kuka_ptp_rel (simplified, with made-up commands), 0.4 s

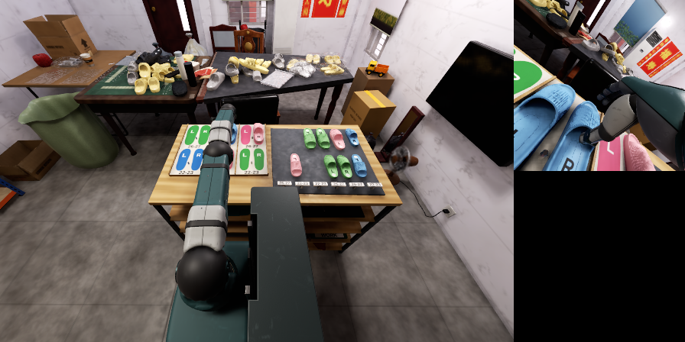R joints 88 79 26 26 3, 100 -846 71, 4 -20 -98, -2 -98 20, 75, tips 15 2 125, 21 93 126, 4 92 125. Torso joints 599. Base. Head -90 50. Camera -60 95 746, 0 -64 -77, -100 0 0

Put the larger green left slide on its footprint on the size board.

PTP_REL {A1 0.78, A2 -14.97, A3 19.52, A4 0.41, A5 -1.43}
GRIP(76.5)
